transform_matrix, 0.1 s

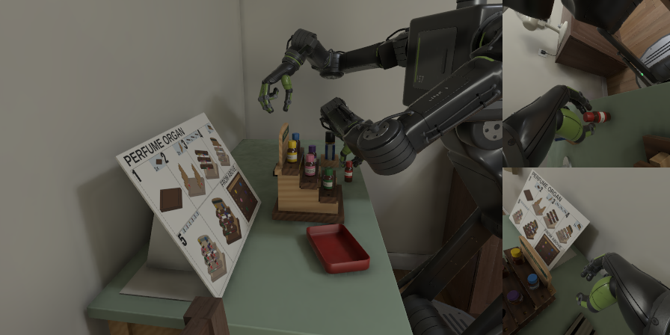R 465 -178 1032, -3 20 -98, 99 17 0, 32, tips 15 23 124, 24 70 126, 6 70 126, -10 40 66, -21 39 60. L 238 -172 845, 12 -40 -91, 96 28 0, 25, tips 15 -28 124, 24 -68 126, 6 -68 125, -10 -40 66, -22 -39 59. Base. Camera 594 846 1185, -4 -95 -31, -100 5 -4
right matrix: -0.167 0.985 -0.032 0.465 0.964 0.170 0.203 -0.178 0.205 0.003 -0.979 1.032; gripper: 0.032; thumb: 0.015 0.023 0.124; index: 0.024 0.070 0.126; middle: 0.006 0.070 0.126; ring: -0.010 0.040 0.066; little: -0.021 0.039 0.060
left matrix: -0.259 0.959 0.117 0.238 0.871 0.284 -0.402 -0.172 -0.419 -0.002 -0.908 0.845; gripper: 0.025; thumb: 0.015 -0.028 0.124; index: 0.024 -0.068 0.126; middle: 0.006 -0.068 0.125; ring: -0.010 -0.040 0.066; little: -0.022 -0.039 0.059
base: 0.000 0.000 0.000

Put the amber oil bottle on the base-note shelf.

right ring: -0.010 0.040 0.065; little: -0.021 0.039 0.059
left matrix: -0.259 0.959 0.117 0.238 0.870 0.284 -0.402 -0.172 -0.419 -0.002 -0.908 0.845; gripper: 0.019; thumb: 0.015 -0.031 0.124; index: 0.024 -0.063 0.125; middle: 0.006 -0.064 0.125; ring: -0.010 -0.040 0.067; little: -0.021 -0.039 0.060
